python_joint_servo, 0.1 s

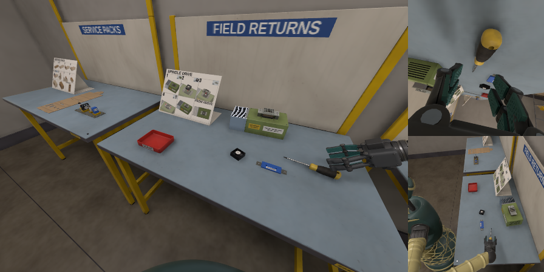R joints 164 55 2 114 -3 -42 91, 652 -331 86, 22 74 -64, -96 29 0, 61. Torso joints 412. Base. Camera 134 26 476, 77 24 -59, 30 -95 0
arm.servo_j([2.857, 0.951, 0.034, 1.997, -0.047, -0.740, 1.586])
arm.gripper.move(0.061)
torso.move(0.412)
base.move(0.000, 0.000, 0.000)

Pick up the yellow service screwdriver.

arm.servo_j([2.831, 0.970, 0.029, 2.018, -0.060, -0.684, 1.582])
